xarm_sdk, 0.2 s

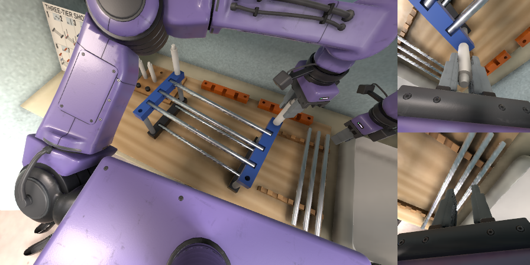R 458 -341 175, 0 0 -100, 59 -81 0, 27. L 421 -125 279, 0 -1 -100, 91 42 0, 21. Base. Head 20 64. Camera 107 22 634, 42 15 -90, 34 -94 0
right.set_servo_cartesian([458.4, -341.4, 174.9, -179.8, 0.1, 36.2])
right.set_gripper_position(244)
left.set_servo_cartesian([420.9, -124.8, 279.0, -180.0, 0.4, 115.1])
left.set_gripper_position(190)
base.move(0.0, 0.0, 0.0)
head.move(20.0, 63.9)

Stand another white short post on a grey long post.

right.set_servo_cartesian([459.7, -341.7, 174.2, -179.7, 0.2, 36.2])
left.set_servo_cartesian([422.3, -125.6, 265.9, -180.0, 0.3, 115.0])
left.set_gripper_position(0)
base.move(0.1, 0.0, 0.0)
